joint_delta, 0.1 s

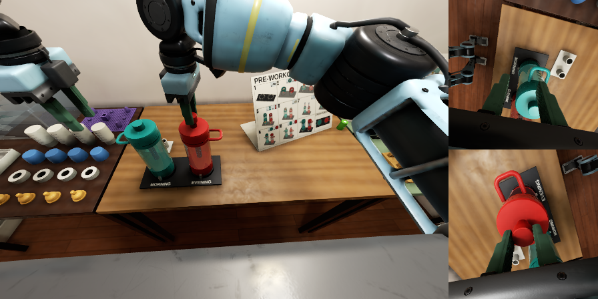R joints 126 -1 -84 69 100 -99 -8, 501 66 269, 0 1 -100, -99 17 0, 28. L joints 133 56 -87 105 107 -106 -38, 457 299 306, 0 0 -100, 100 0 0, 39. Torso joints 434. Base. Camera 175 -4 519, 63 -4 -77, -6 -100 0

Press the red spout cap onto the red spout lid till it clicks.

R502505487510506515503491 L503500501500501498501500 T499 B500500500
